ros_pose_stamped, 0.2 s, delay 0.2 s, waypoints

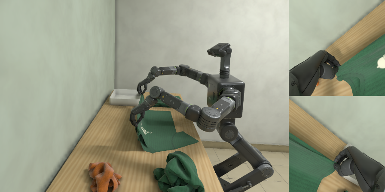R 592 -303 159, 0 0 -100, 100 0 0, 0, tips 16 46 121, 20 61 125, 5 59 124, -12 54 122, -28 56 109. L 583 315 159, -1 0 -100, -100 0 1, 0, tips 11 -52 119, 21 -56 126, 2 -59 126, -12 -50 122, -28 -52 109. Base. Camera 515 1469 678, 3 -96 -29, -100 -5 5
right_pose: {position: {x: 0.5920, y: -0.3032, z: 0.1594}, orientation: {x: -0.707, y: -0.708, z: 0.000, w: 0.001}}
right_gripper: {position: 0.0000}
right_thumb: {thumb_x: 0.0156, thumb_y: 0.0459, thumb_z: 0.1209}
right_index: {index_x: 0.0200, index_y: 0.0608, index_z: 0.1252}
right_middle: {middle_x: 0.0046, middle_y: 0.0586, middle_z: 0.1244}
right_ring: {ring_x: -0.0121, ring_y: 0.0544, ring_z: 0.1217}
right_little: {little_x: -0.0280, little_y: 0.0565, little_z: 0.1091}
left_pose: {position: {x: 0.5834, y: 0.3148, z: 0.1585}, orientation: {x: 0.707, y: -0.708, z: -0.004, w: 0.002}}
left_gripper: {position: 0.0000}
left_thumb: {thumb_x: 0.0112, thumb_y: -0.0516, thumb_z: 0.1188}
left_index: {index_x: 0.0215, index_y: -0.0564, index_z: 0.1257}
left_middle: {middle_x: 0.0022, middle_y: -0.0587, middle_z: 0.1261}
left_ring: {ring_x: -0.0125, ring_y: -0.0503, ring_z: 0.1217}
left_little: {little_x: -0.0281, little_y: -0.0522, little_z: 0.1093}
base: {forward: 0.0000, left: 0.0000, turn_left: 0.000}

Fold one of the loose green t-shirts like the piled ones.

right_pose: {position: {x: 0.6309, y: -0.3036, z: 0.1210}, orientation: {x: -0.707, y: -0.707, z: -0.001, w: 0.001}}
right_thumb: {thumb_x: 0.0201, thumb_y: 0.0727, thumb_z: 0.1051}
right_index: {index_x: 0.0197, index_y: 0.0393, index_z: 0.1162}
right_middle: {middle_x: 0.0048, middle_y: 0.0496, middle_z: 0.1203}
right_ring: {ring_x: -0.0121, ring_y: 0.0551, ring_z: 0.1216}
right_little: {little_x: -0.0278, little_y: 0.0572, little_z: 0.1091}
left_pose: {position: {x: 0.6225, y: 0.3150, z: 0.1207}, orientation: {x: 0.707, y: -0.707, z: 0.001, w: 0.000}}
left_thumb: {thumb_x: 0.0191, thumb_y: -0.0738, thumb_z: 0.1056}
left_index: {index_x: 0.0198, index_y: -0.0356, index_z: 0.1160}
left_middle: {middle_x: 0.0046, middle_y: -0.0464, middle_z: 0.1201}
left_ring: {ring_x: -0.0125, ring_y: -0.0507, ring_z: 0.1217}
left_little: {little_x: -0.0280, little_y: -0.0526, little_z: 0.1094}
base: {forward: 0.0004, left: -0.0007, turn_left: 0.000}
